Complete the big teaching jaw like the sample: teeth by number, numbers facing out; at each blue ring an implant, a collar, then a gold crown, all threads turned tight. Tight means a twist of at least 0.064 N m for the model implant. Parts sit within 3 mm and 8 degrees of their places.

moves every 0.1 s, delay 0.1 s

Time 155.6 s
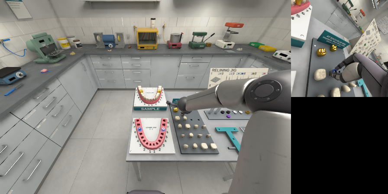C542 R558623345500600501571499570003t512527605i513548606m506537556r492535549e556524279

R440499463i501493498
R441500464t500503499
R449503468t499501501i500500501m500500507r500499506e467494496
R460508475t499503501i500500501
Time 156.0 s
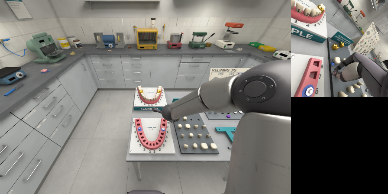C542 R538624333500600501571499570000t513532604i514542605m506537556r492535549e545520277

R474509484
Rt500503499i500497499
Rt501506498i501495498m500500499r500500499
R498501498m500500497r500500498
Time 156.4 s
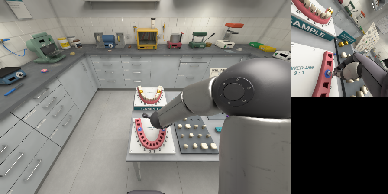C542 R528626327500600500571499570000t512533605i514543605m506537563r492534555e538520277

R499500499t501505498
Rt500504499i500501500m500500499
Rm500500501r500500501
Ri500501500
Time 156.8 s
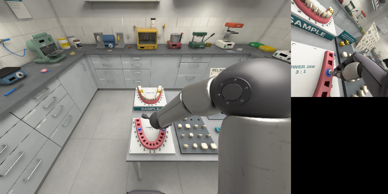C542 R527626327500600500571500570000t512532605i515540605m506537560r492534553e537520277

Ri500501500
Rt501504499m500500501r500500501
Ri500501500
hold
hold
Rt500503499
hold
Ri500501500
Rt500504499
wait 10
R500499501500498500500
R506499509500487500500t500501499i499503500
R513499519500474500500t500495500i499510502
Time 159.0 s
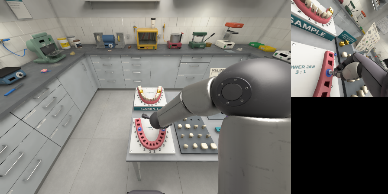C542 R527626327500600500571500571000t512532605i515541605m505537562r492534555e537520277

R519500527500462500500t500489499i498517501
R522500531500456500500t500488499i498517500m500500501
R523500532500454500500
R524500532500454500500
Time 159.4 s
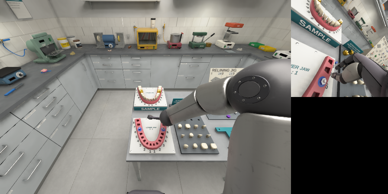C542 R533626335500600500541500591008t512524604i513554606m506537562r492534555e546520277

R523501531500454500500
R522503528501455499500
R516511519501465499500
R510517510501477499500t501500501
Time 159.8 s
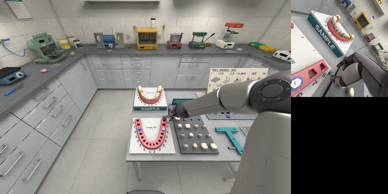C542 R540627345500600500490500599016t512520604i512559605m506537563r492534555e560525278

R504515503
hold
R498502500500499500500t500501500
hold
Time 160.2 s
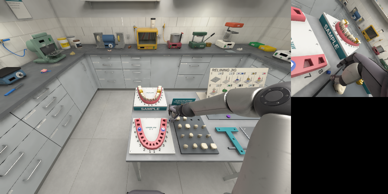C542 R543631348500600500470500595016t513519605i512560605m506537563r492534555e567531280

hold
hold
hold
R499506499500502500500
R499512499500505500500
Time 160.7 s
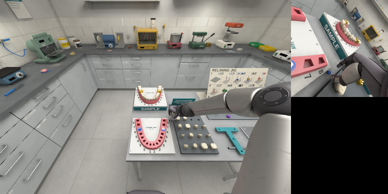C542 R543632348500600500470500595015t513520605i512560605m506537563r492534555e567531281

R499517499500506500500
R499518500500505500500
R499516500
R499513500
